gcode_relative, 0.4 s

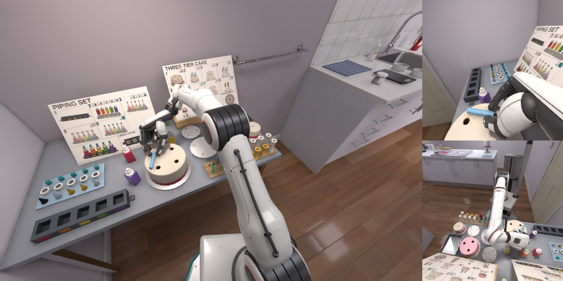R 491 386 916, -70 0 -71, 0 100 0, 4, tips 23 48 176, 23 84 178, 10 62 95, -14 58 84, -31 58 76. Base. Camera 23 154 1459, 70 -3 -72, -5 -100 0

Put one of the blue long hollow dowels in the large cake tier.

G91 G1 X0.0 Y0.0 Z0.0 A0.0 B0.0 C0.0 S0.0
M100 (thumb) 0.4 6.9 -1.9
M100 (index) 0.3 -5.5 -1.9
M100 (middle) -1.1 -0.3 5.3
M100 (ring) -1.0 0.2 4.8
M100 (little) 0.8 -1.7 5.2
